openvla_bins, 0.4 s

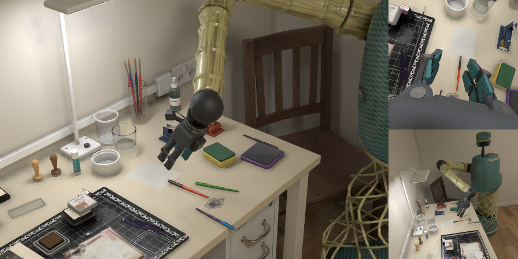R -56 74 1704, -38 57 73, 68 -36 64, 58. Camera 1073, -3 -86 -51

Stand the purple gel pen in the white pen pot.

168 180 109 111 146 106 132
